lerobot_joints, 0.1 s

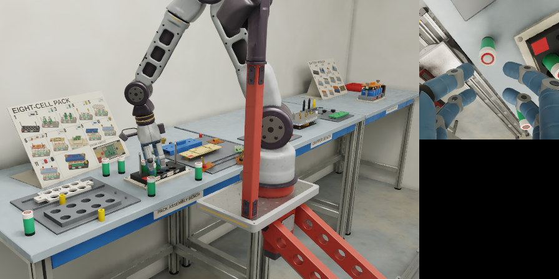R joints -32 20 130 -8 39 68, 584 172 962, -9 -16 -98, 87 -50 0, 33, tips 18 -25 147, 18 25 147, -18 25 147, -18 -25 147. Torso joints 450. Base. Camera -374 989 1430, 64 -72 -29, -74 -67 1
{"j1.pos": -31.6, "j2.pos": 19.8, "j3.pos": 130.3, "j4.pos": -7.9, "j5.pos": 39.4, "j6.pos": 67.9, "grip.pos": 26, "thumb_x.pos": 18.4, "thumb_y.pos": -24.8, "thumb_z.pos": 146.8, "index_x.pos": 18.4, "index_y.pos": 24.5, "index_z.pos": 147.1, "middle_x.pos": -18.4, "middle_y.pos": 24.9, "middle_z.pos": 146.6, "ring_x.pos": -18.4, "ring_y.pos": -25.0, "ring_z.pos": 146.5, "t1.pos": 450.3, "forward.pos": 0.0, "left.pos": 0.0, "turn_left.pos": 0.0}

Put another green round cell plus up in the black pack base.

{"j1.pos": -31.3, "j2.pos": 21.8, "j3.pos": 131.0, "j4.pos": -7.3, "j5.pos": 36.7, "j6.pos": 67.3, "grip.pos": 26, "thumb_x.pos": 18.4, "thumb_y.pos": -24.9, "thumb_z.pos": 146.7, "index_x.pos": 18.4, "index_y.pos": 24.7, "index_z.pos": 147.0, "middle_x.pos": -18.4, "middle_y.pos": 24.3, "middle_z.pos": 147.2, "ring_x.pos": -18.4, "ring_y.pos": -25.1, "ring_z.pos": 146.5, "t1.pos": 450.3, "forward.pos": 0.0, "left.pos": 0.0, "turn_left.pos": 0.0}
